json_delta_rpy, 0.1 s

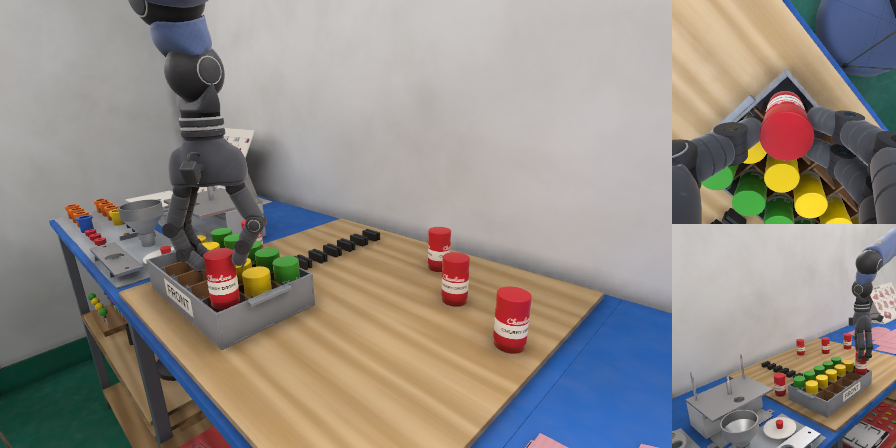R 515 -43 155, -2 0 -100, -82 57 1, 36, tips 0 -29 176, 15 29 178, -15 29 178. Base. Camera 373 -635 388, 49 81 -32, 85 -53 -5

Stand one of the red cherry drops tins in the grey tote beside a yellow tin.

{"arm": {"position": {"x": -0.2, "y": -0.2, "z": -11.6}, "grip": 0.14}}
